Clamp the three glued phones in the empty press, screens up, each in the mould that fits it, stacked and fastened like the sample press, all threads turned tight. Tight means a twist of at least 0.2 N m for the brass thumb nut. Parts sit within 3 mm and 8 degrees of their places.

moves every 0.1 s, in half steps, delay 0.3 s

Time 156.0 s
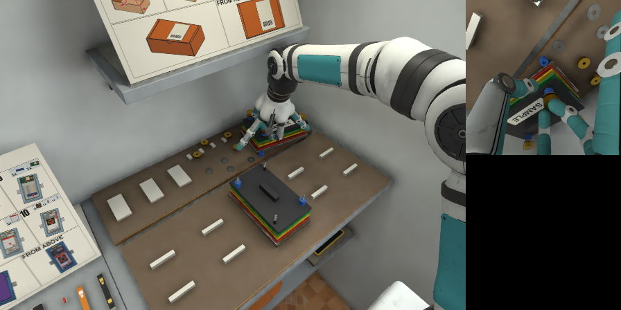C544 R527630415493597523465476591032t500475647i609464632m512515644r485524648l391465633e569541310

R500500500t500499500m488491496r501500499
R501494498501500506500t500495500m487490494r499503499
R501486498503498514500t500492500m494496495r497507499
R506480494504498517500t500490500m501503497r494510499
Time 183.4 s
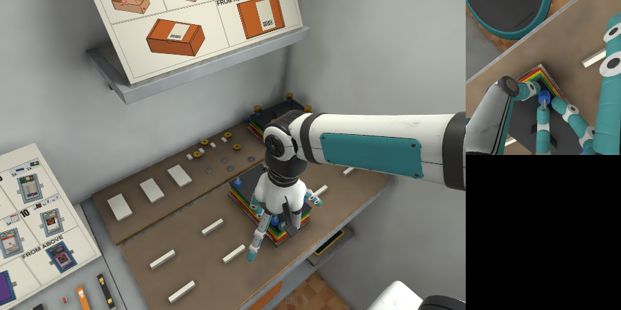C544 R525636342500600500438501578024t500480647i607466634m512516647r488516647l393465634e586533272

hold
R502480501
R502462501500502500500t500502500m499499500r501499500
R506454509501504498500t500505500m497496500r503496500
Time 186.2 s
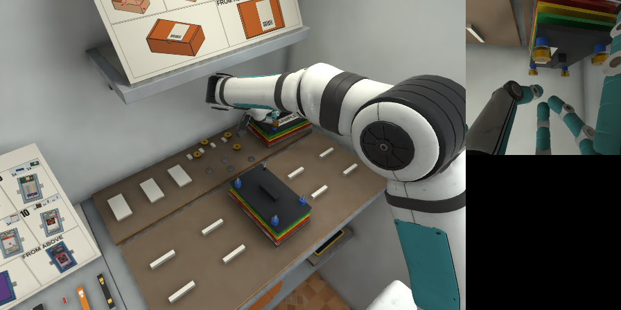C544 R533618433563552558493429570013t500486647i613463629m508512647r491512647l387463629e551551319

R517484560521510496500
R530478561519510495500
R536474555515508495500
R530480539503504495500
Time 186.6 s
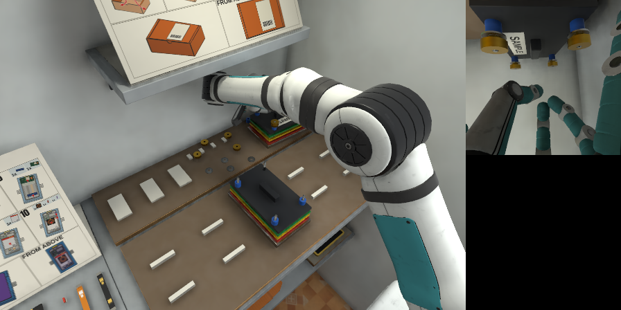C544 R533616442567545560496422562013t500486647i613463629m508512647r491512647l387463629e548556324

R515498528488498493500
R507518528474494496500
R504532531468490499500
R504532528471490501500
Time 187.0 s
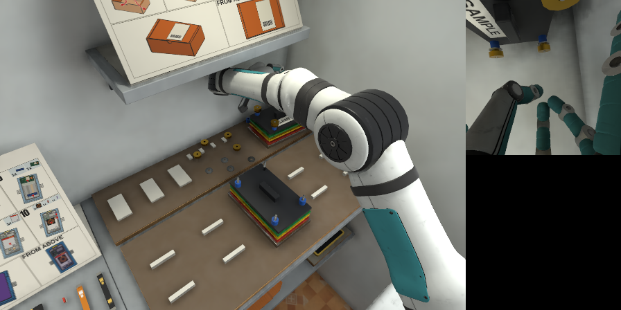C544 R539612453571539559496419558013t500486647i613463629m508512647r491512647l387463629e547562332

R505528519476494501500
R504528517478494501500
R502532515480494502500
R500532512487496499500
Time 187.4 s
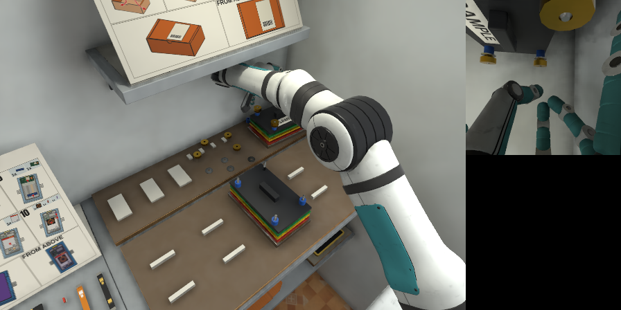C544 R540619459568550553491433574013t500486647i613463629m508512647r491512647l387463629e547569338

R499526506494498494500
R499516502
hold
hold
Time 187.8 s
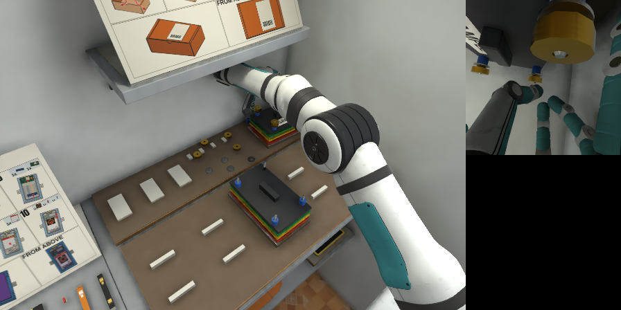C544 R540626462567556549489443581013t500486647i613463629m508512647r491512647l387463629e546575343

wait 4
R502498497
hold
hold
hold
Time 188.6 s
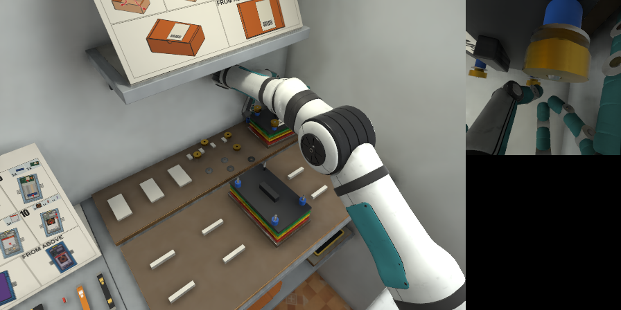C544 R539628462568555549488443581013t500486647i613463629m508512647r491512647l387463629e546577343

R503508499
R503520499497500501500
R502524501494502501500
R500518500493502500500
R493508493497502498500
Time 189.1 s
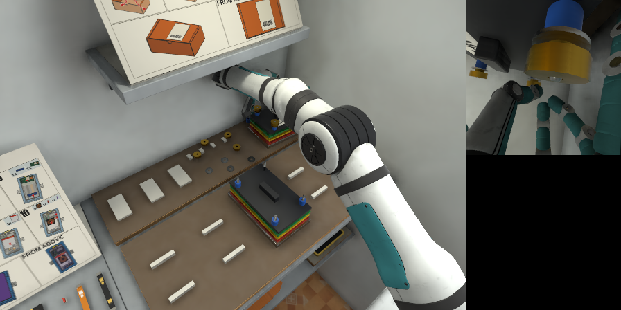C544 R539628462568555549488443581013t500486647i613463629m508512647r491512647l387463629e546577343

R484498483505500496500
R481494477515498495500
R481494474519496495500i501500499
R486498473514498497500
